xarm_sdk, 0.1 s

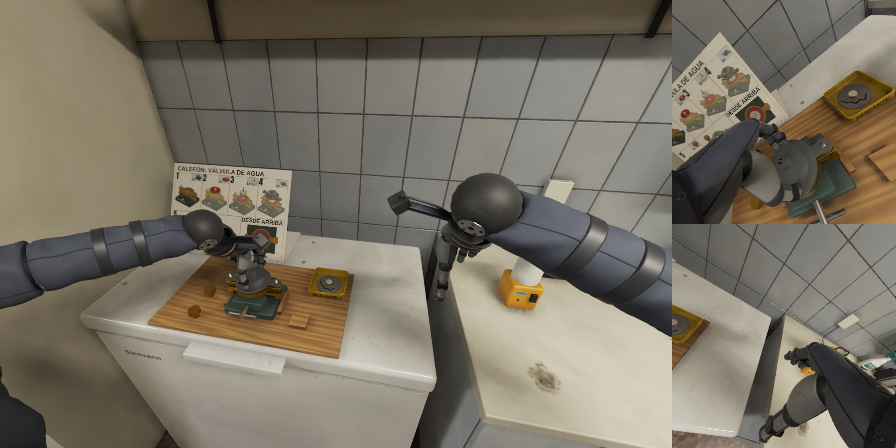R 561 5 222, 0 0 -100, 100 0 0, 96, tips 15 -12 123, 21 106 124, 4 106 125, -13 107 122, -28 104 102. L 512 432 104, 0 -1 -100, -97 -24 1, 55, tips 16 -9 124, 24 -79 125, 7 -79 125, -10 -43 56, -22 -42 51. Base. Camera 133 37 558, 78 35 -52, 40 -92 0
right.set_servo_cartesian([560.6, 4.9, 221.7, -180.0, 0.0, 90.0])
right.set_gripper_position(850)
right.move_thumb(14.9, -12.0, 123.1)
right.move_index(21.1, 105.6, 124.2)
right.move_middle(3.9, 106.3, 125.3)
right.move_ring(-12.6, 106.7, 121.6)
right.move_little(-28.2, 104.4, 102.2)
left.set_servo_cartesian([512.0, 431.8, 104.5, 179.7, -0.3, -75.9])
left.set_gripper_position(490)
left.move_thumb(15.6, -8.8, 124.4)
left.move_index(23.8, -79.0, 125.4)
left.move_middle(6.6, -79.4, 125.2)
left.move_ring(-10.5, -43.3, 55.5)
left.move_little(-22.1, -41.9, 50.5)
base.move(0.0, 0.0, 0.0)

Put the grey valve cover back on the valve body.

right.set_servo_cartesian([560.5, 5.0, 222.0, -180.0, 0.0, 90.0])
left.set_servo_cartesian([511.6, 430.7, 102.3, 179.7, -0.3, -75.8])
left.set_gripper_position(357)
left.move_thumb(16.3, -26.4, 122.5)
left.move_index(22.7, -70.3, 124.5)
left.move_middle(6.5, -71.6, 123.5)
left.move_ring(-10.2, -42.8, 55.8)
left.move_little(-21.3, -41.1, 51.2)
base.move(-0.1, 0.0, 0.0)
